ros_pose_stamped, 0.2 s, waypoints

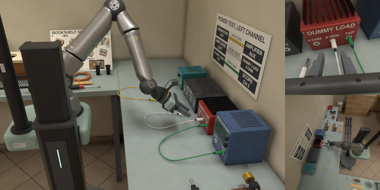R -12 -552 79, -11 -80 -59, -99 13 0, 35. Camera -948 -229 681, 88 -11 -47, -13 -99 0
pose: {position: {x: -0.0118, y: -0.5521, z: 0.0789}, orientation: {x: 0.587, y: -0.672, z: 0.298, w: 0.339}}
gripper: {position: 0.0352}

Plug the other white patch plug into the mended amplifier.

pose: {position: {x: 0.0350, y: -0.5416, z: 0.0768}, orientation: {x: 0.547, y: -0.702, z: 0.280, w: 0.361}}
gripper: {position: 0.0382}
